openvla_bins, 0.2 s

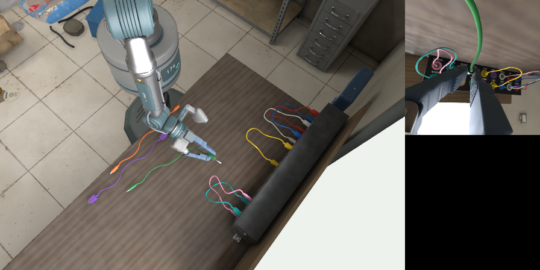R 32 70 1041, 77 55 31, 51 -83 22, 11. Base. Camera 1067, 1 -38 -92

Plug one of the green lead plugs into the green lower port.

154 135 124 127 135 146 22 128 128 128
